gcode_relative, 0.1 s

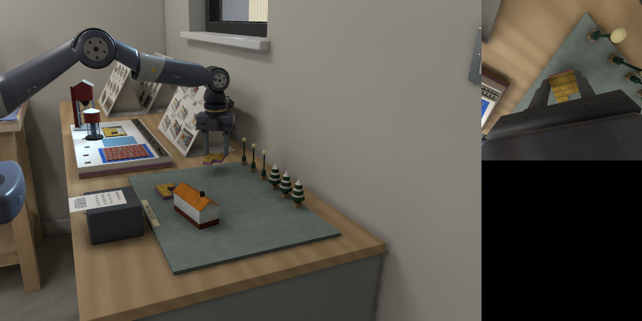R 719 -6 64, 0 -1 -100, 83 -56 1, 50. Base. Camera 303 -1121 452, 39 86 -33, 91 -40 1

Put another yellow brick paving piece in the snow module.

G91 G1 X-11.3 Y14.6 Z4.3 A-0.1 B-0.1 C7.1 S44.4
